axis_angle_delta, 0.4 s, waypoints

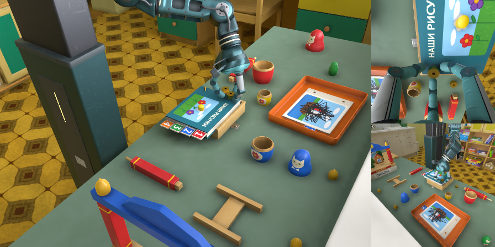R 212 -312 75, -1 1 -100, 48 87 1, 36, tips 0 -26 152, 23 13 153, -23 13 153. Base. Camera -541 -765 670, 59 51 -63, 61 -79 -7

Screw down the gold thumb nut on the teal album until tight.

position: 0.0 0.1 -0.1; rotation: -0.01 -0.01 1.00 39.5; gripper: 2.3; thumb: 0.0 0.6 0.0; index: -0.7 -0.4 0.0; middle: 0.7 -0.4 0.0
